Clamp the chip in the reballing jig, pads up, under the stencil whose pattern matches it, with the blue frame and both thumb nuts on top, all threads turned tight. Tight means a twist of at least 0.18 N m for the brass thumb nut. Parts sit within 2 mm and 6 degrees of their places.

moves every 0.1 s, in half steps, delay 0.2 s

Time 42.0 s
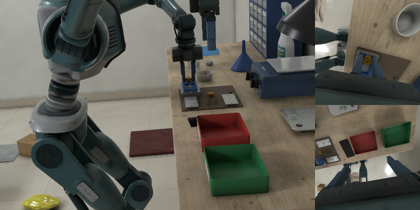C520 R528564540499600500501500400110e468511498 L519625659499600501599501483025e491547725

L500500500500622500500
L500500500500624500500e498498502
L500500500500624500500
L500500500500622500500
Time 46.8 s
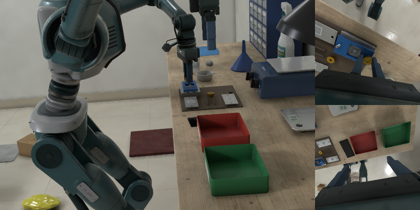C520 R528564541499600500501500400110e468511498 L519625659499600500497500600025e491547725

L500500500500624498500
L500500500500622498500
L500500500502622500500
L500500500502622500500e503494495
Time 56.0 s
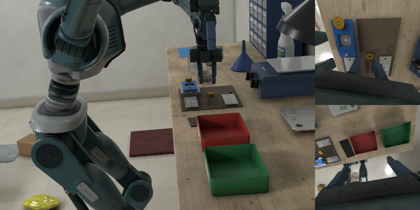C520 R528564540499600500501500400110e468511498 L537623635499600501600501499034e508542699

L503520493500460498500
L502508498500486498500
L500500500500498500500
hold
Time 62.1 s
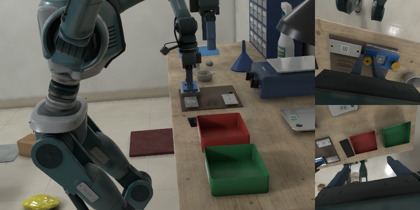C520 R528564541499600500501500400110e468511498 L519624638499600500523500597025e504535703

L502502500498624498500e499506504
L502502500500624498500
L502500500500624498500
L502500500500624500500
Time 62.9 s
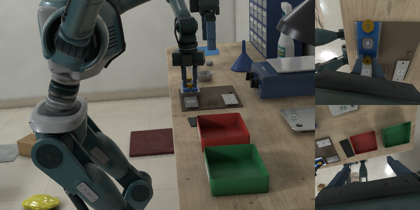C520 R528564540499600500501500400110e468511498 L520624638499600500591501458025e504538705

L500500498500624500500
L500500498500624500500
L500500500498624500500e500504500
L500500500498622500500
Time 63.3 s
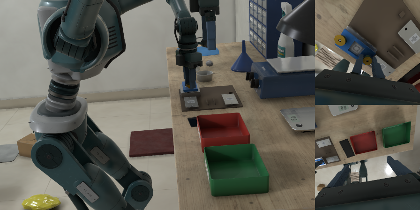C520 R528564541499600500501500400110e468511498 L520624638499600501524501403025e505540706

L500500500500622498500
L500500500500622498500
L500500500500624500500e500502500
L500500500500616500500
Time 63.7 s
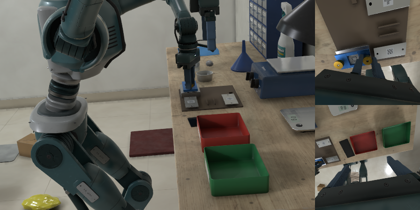C520 R528564540499600500501500400110e468511498 L520624638499600500440500420025e504541706

L500500500500574500500
L500500500500528500500
hold
hold
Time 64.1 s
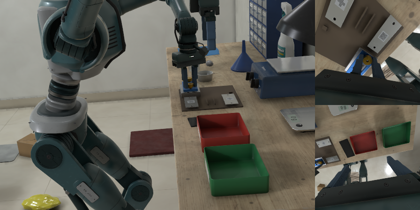C520 R528564541499600500501500400110e468511498 L520624638499600500407499463025e505542706

L500502500500452500510
L500502502500402500506e500494498
L500502502500380500500
L500500500500378500500
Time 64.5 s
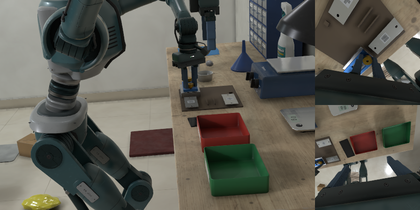C520 R528564541499600500501500400110e468511498 L520624638499600500424499435031e505541706

L498500498500378502500e501494496
L500500500500378502500
L500500500500378500500
L500500500500378500500e500494498
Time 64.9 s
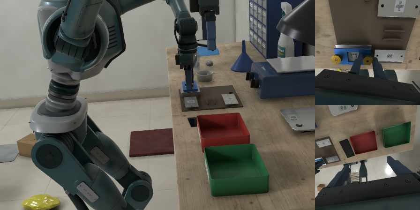C520 R528564540499600500501500400110e468511498 L520624638499600500502500400031e505540706

L500500500500378500500
L500500500500378500500
L500500500498378500500e499492496
L500500500498376502500
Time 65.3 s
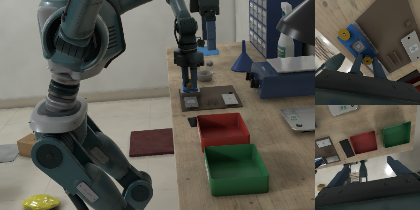C520 R528564540499600500501500400110e468511498 L520624638500600501578501438031e505539705

L500500500500378502500
L500500500500378502500e501494494
L500500500500378500500
L500500500500378500500
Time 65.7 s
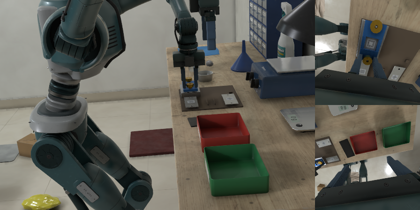C520 R528564540499600500501500400110e468511498 L520624638499600500598501521031e505538705

L500500500500378500500e499490496
L500500500500376500500
L500500500500378502500
L500500500500378502500e501490494
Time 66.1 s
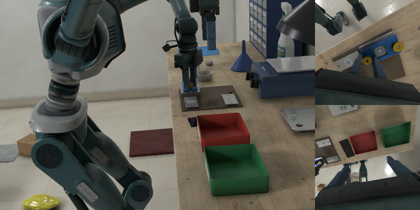C520 R528564540499600500501500400110e468511498 L520624638500600500545500589031e504536704

L500500500500378502500
L500500500500376500500
L500500500500378500500e498488492
L500500500500378502500
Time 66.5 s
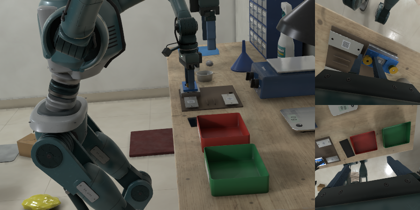C520 R528564540499600500501500400110e468511498 L520624638499600500460500592031e504535703

L500500498500378502500
L500500500500392500490
L500500500500476500500
L500500500500566500500e500502502
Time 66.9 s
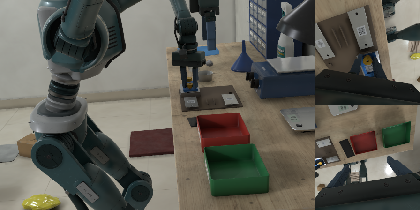C520 R528564540499600500501500400110e468511498 L520624638499600500405499531025e504532702

L500500500500612500500
L500500500500622498495
L500500500500622498500
L500500500500622498500e500506502
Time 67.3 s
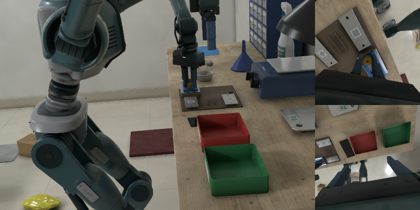C520 R528564540499600500501500400110e468511498 L520624638499600500441499581025e504534703

L500500500500622500500
L500500500500624500500
L500500500500624498500
L500500500500622498500e499506506
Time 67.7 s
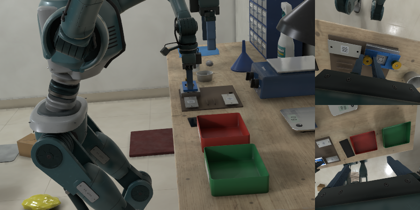C520 R528564540499600500501500400110e468511498 L520625638499600500525500597025e505536704

L500500500500622500500
L500500500500622500500
L500500500500624500500e500506502
L500500500500624498500
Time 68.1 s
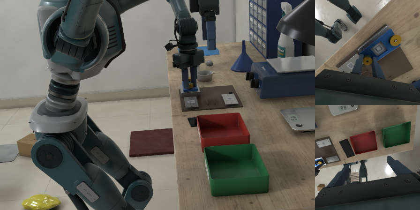C520 R528564540499600500501500400110e468511498 L520625638499600500591501542025e505538705

L500500500500622498500
L500500500500622500500e500504502
L500500500500622500500
L500500500500624500500
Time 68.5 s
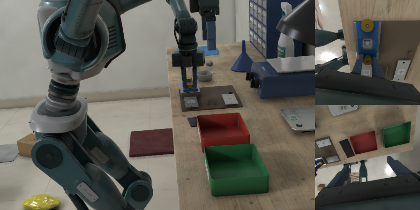C520 R528564541499600500501500400110e468511498 L520625638499600500590501456025e505539705

L500500500500624500500e500504502
L500500500500622498500
L500500500500622498500
L500500500500622500500
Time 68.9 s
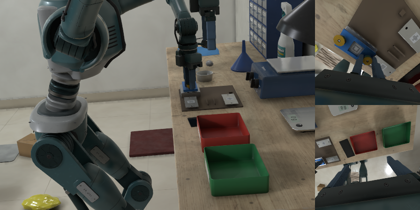C520 R528564540499600500501500400110e468511498 L520625638500600500513500401025e505540706

L500500500500622500500e500502500
L500500500500622500500
L500500500500624500500
L500500500500616500500e499500504
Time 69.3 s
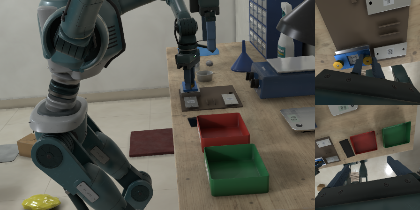C520 R528564540499600500501500400110e468511498 L520625638499600500440500420025e505541706

L500500500500574500500
hold
hold
L500500500500500500500
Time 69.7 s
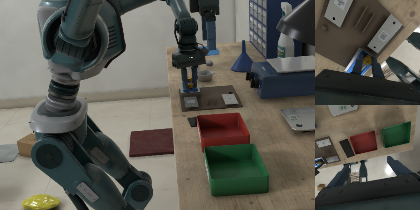C520 R528564540499600500501500400110e468511498 L520625638499600500407499463025e505541706

L500500500500492500510
L500500500500452500506
L500500500500406500500
L500498500500382500500e500494498
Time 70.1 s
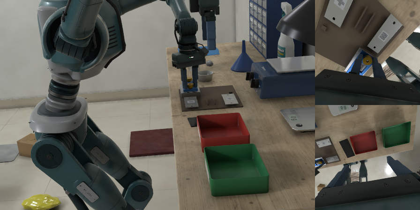C520 R528564540499600500501500400110e468511498 L520625638499600500413499451031e505542706

L500498500500378500500
L500500500500378500500
L500502500500378502500e500494500
L500500500498378502500
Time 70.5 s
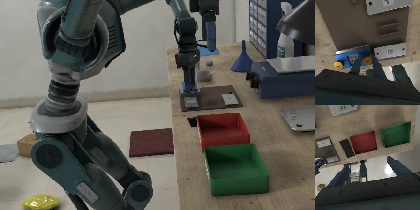C520 R528564540499600500501500400110e468511498 L520624638499600500480500402031e505541706

L500498500500378500500
L500500500500378500500e500492498
L500500500500378500500
L500500500500376502500
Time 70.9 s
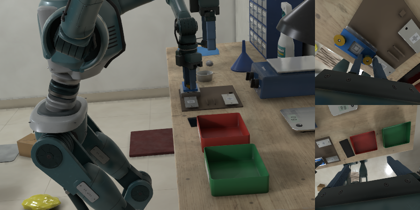C520 R528564541499600500501500400110e468511498 L520624638499600500563500422031e505540706

L500500500500378502500e500494498
L500500500500378500500
L500500500500378500500e499488496
L500500500500376500500
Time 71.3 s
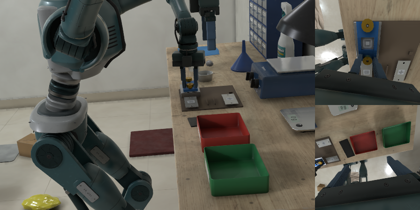C520 R528564540499600500501500400110e468511498 L520624638499600500600501499031e505538705

L500500500500376500500
L500500500500378502500e499492496
L500500500500378502500
L500500500500378500500
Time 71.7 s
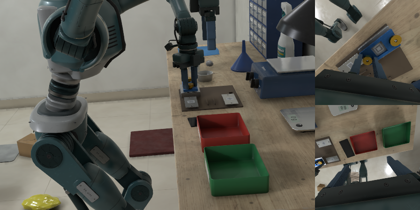C520 R528564540499600500501500400110e468511498 L520625638499600500564501577031e505537704

L500500500500378500500e499490496
L500500500500378500500
L500500500500378502500
L500500500500378502500e500490492
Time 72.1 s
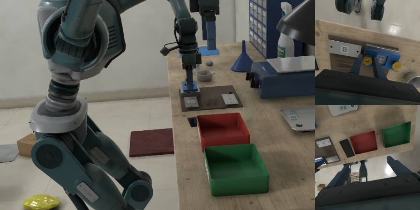C520 R528564541499600500501500400110e468511498 L520624638500600500481500598031e504535703

L500500500500378502500
L500500498500378500500
L500500500500394500490e498488492
L500500500500476500500
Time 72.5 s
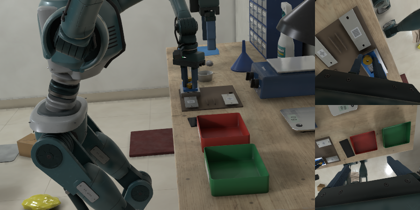C520 R528564540499600500501500400110e468511498 L520625638499600500412499548031e504533702

L500500500500564500500
L500500500500612500500
L500500500500622500500e501510506
L500500500500624498496
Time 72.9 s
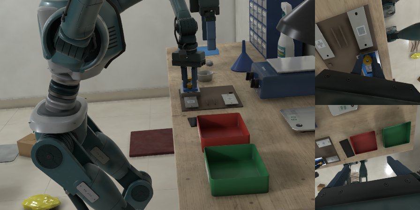C520 R528564541499600500501500400110e468511498 L520625638499600500425499566024e504534702

L500500500500624498500
L500500500500622498500e501508504
L500500500500622500500
L500500500500622500500
